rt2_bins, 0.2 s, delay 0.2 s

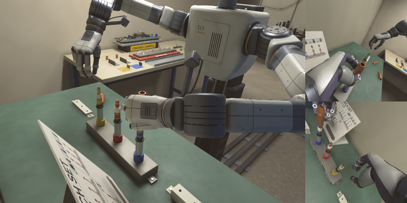R 581 -150 232, 1 0 -100, 87 50 0, 22, tips 15 28 124, 24 65 126, 6 65 125, -9 40 66, -21 39 59. L 578 132 232, -54 -66 -53, -77 64 -1, 20, tips 16 -31 124, 24 -66 125, 8 -65 125, -10 -42 56, -22 -42 51. Base. Camera 879 488 502, -60 -64 -48, -75 66 7

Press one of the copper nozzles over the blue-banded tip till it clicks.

0 128 128 128 128 128 128 196 128 128 128 128 128 128 128 128 128 128 128 128 128 128 128 128 128 114 128 128 128 242 128 128 128 128 128 128 128 128 128 128 128 128 128 128 128 128 128 128
